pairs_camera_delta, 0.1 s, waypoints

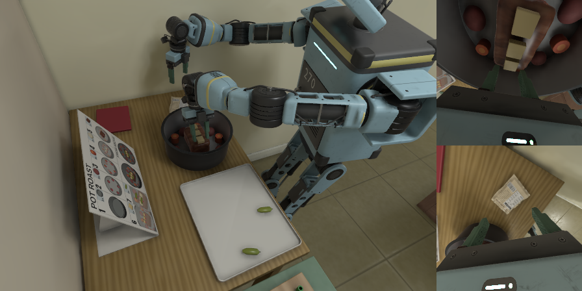R -177 -314 1148, -8 68 73, 48 -61 63, 92. L -68 -34 995, 7 89 45, 91 -24 33, 42. Base. Camera 808, 8 -68 -72

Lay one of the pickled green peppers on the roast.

R: position x=+0 y=+0 z=+0 rotation rx=-0.1 ry=-0.2 rz=-0.2 | L: position x=+14 y=-12 z=-29 rotation rx=+8.7 ry=-1.3 rz=+3.9 grip=+24 | base forward=+0 left=+0 turn_left=+0.0
